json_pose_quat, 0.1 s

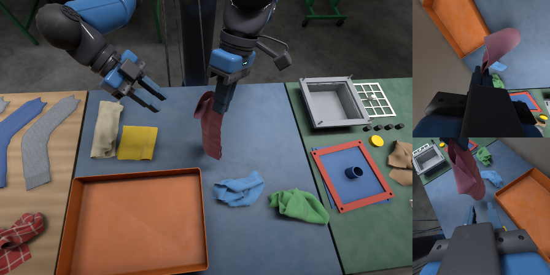R 473 -91 299, 26 70 -67, 94 -35 0, 29. L 507 64 341, 44 -13 -89, -67 61 -42, 6. Base. Camera 738 10 704, -39 5 -92, 0 100 6
{"right": {"position": [0.473, -0.091, 0.299], "rotation": [0.232, -0.750, -0.522, -0.333], "gripper": 0.029}, "left": {"position": [0.507, 0.064, 0.341], "rotation": [0.180, -0.410, 0.880, -0.156], "gripper": 0.006}, "base": [0.000, 0.000, 0.000]}

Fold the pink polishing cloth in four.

{"right": {"position": [0.473, -0.090, 0.299], "rotation": [0.236, -0.745, -0.526, -0.335], "gripper": 0.032}, "left": {"position": [0.507, 0.063, 0.341], "rotation": [0.178, -0.403, 0.884, -0.157], "gripper": 0.005}}
